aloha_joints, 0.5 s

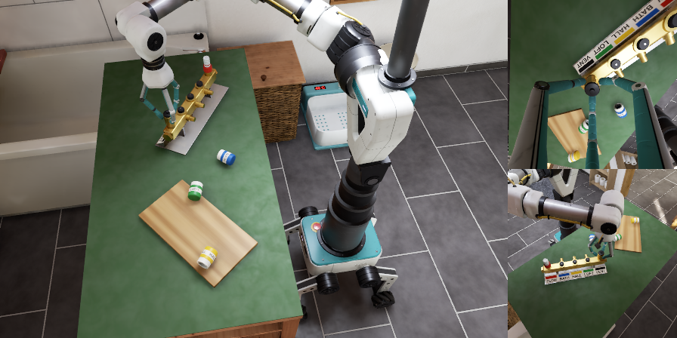R joints 119 43 -113 85 -72 87 46, 588 -207 992, 0 -1 -100, -99 15 0, 30, tips 0 -22 199, 18 11 200, -18 11 200. Torso joints 297. Base. Camera 446 681 1891, -8 -58 -81, -99 15 -1
[2.084, 0.752, -1.978, 1.475, -1.260, 1.512, 0.801, 0.17, 0.000, -0.022, 0.199, 0.018, 0.011, 0.200, -0.018, 0.011, 0.200, 0.297, 0.000, 0.000, 0.000]

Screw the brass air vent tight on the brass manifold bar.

[2.124, 0.742, -2.043, 1.478, -1.224, 1.477, 1.322, 0.07, 0.000, -0.015, 0.197, 0.008, 0.005, 0.197, -0.008, 0.004, 0.196, 0.297, 0.000, 0.000, 0.000]
